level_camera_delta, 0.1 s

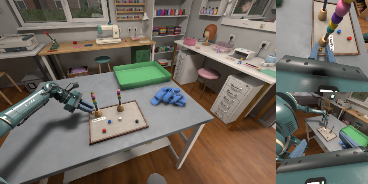R 290 90 141, -86 38 33, 19 -37 91, 110. L -267 466 454, 70 71 9, 14 -1 -99, 23. Base. Camera 523, 0 61 80, 100 0 0

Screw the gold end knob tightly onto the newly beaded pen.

R500500500 L501505500500502500500
